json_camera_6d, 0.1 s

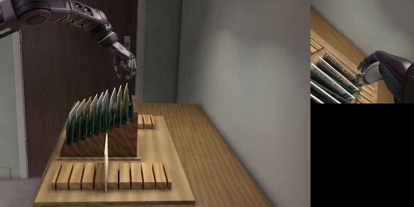R -105 -93 1262, -5 97 26, 100 3 8, 10, tips 12 28 104, 20 51 105, 5 51 105, -8 34 56, -18 33 50. Base. Camera 521, 4 -96 -26
{"arm": {"position": [-0.105, -0.093, 1.262], "rotation": [-0.070, -0.259, 0.963, 0.996, 0.029, 0.080], "gripper": 0.010, "thumb": [0.012, 0.028, 0.104], "index": [0.020, 0.051, 0.105], "middle": [0.005, 0.051, 0.105], "ring": [-0.008, 0.034, 0.056], "little": [-0.018, 0.033, 0.050]}, "base": [0.000, 0.000, 0.000]}

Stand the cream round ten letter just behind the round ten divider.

{"arm": {"position": [-0.111, -0.078, 1.212], "rotation": [-0.086, -0.265, 0.960, 0.995, 0.019, 0.094], "gripper": 0.012, "thumb": [0.012, 0.027, 0.104], "index": [0.020, 0.052, 0.106], "middle": [0.005, 0.052, 0.105], "ring": [-0.008, 0.034, 0.056], "little": [-0.018, 0.033, 0.050]}, "base": [0.000, 0.000, 0.000]}
